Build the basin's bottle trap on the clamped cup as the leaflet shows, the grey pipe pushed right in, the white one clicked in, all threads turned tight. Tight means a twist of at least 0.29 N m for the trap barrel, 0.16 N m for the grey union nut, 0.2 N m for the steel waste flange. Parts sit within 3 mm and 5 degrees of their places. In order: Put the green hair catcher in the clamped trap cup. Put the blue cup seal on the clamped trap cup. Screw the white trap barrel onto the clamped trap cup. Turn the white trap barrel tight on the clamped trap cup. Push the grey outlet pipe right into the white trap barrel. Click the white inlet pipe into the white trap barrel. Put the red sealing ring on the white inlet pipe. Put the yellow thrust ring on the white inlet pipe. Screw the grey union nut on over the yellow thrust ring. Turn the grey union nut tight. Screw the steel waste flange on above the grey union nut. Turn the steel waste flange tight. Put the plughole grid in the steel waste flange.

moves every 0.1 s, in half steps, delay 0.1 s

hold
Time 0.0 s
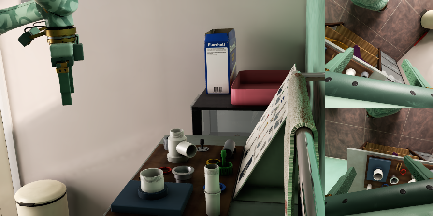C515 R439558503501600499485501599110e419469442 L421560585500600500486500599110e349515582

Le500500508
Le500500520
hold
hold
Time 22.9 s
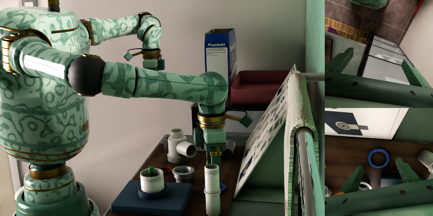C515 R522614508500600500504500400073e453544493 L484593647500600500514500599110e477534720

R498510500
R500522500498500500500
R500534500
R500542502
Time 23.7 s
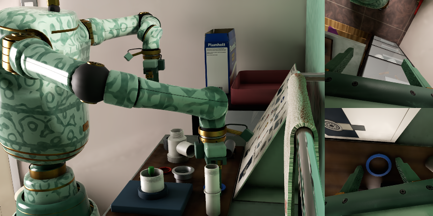C515 R523623508500600499504499400073e454549495 L484593647500600500514500599110e477534720

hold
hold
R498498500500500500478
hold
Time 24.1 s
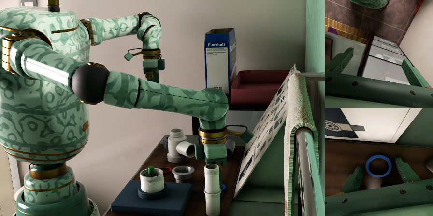C515 R523624508500600499504499400068e454549495 L484593647500600500514500599110e477534720

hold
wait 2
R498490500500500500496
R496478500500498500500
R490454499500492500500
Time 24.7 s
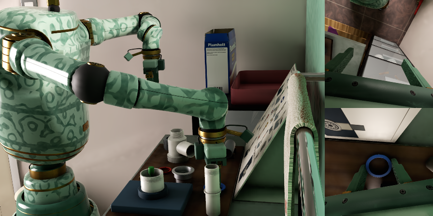C515 R523623508500600499504499400055e454549495 L484593647500600500514500599110e477534720

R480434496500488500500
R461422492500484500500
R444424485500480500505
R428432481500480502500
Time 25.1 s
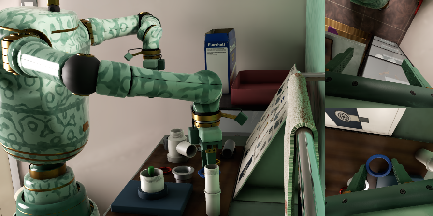C515 R518611507501600499512499401055e449542490 L484593647500600500514500599110e477534720

R416444480502480502500
R408458478502478502500
R403470475500478502500
R411488476500482502500
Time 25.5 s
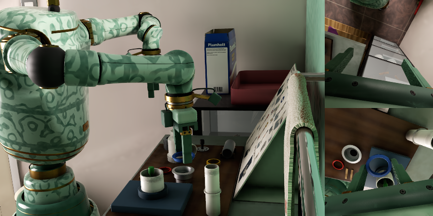C515 R501599502501600499527499404055e432535479 L484593647500600500514500599110e477534720

R422502481500486502500
R445510487500492502500
R469510493
R488506497500498502500
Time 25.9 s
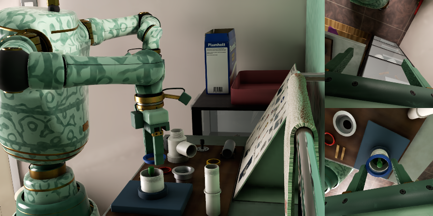C515 R484599498501600499537499407055e416536474 L484593647500600500514500599110e477534720

R496502498
hold
hold
hold
R500502500
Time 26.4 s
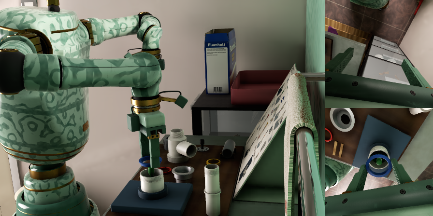C515 R483599498500600500538500407055e416536474 L484593647500600500514500599110e477534720

R498510500
R498518500500500498500
R498526500
R498528500
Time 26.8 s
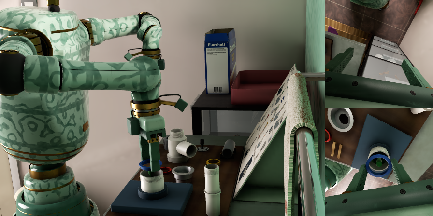C515 R483602498501600499538499407055e415536474 L484593647500600500514500599110e477534720

R500520500
R500510500
R498504500
R498504500500500500510
